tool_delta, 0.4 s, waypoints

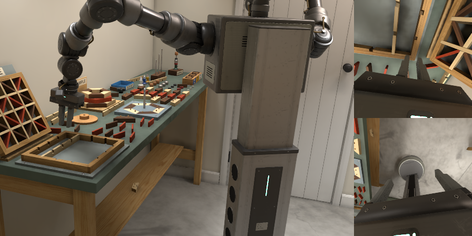R 359 202 1739, 0 100 0, 98 0 21, 110. L -384 438 1253, -13 99 4, -95 -14 28, 20. Base. Camera 505, 1 30 95, 100 -5 0

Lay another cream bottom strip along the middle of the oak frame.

R500500500 L388624517481500499500 B500500500
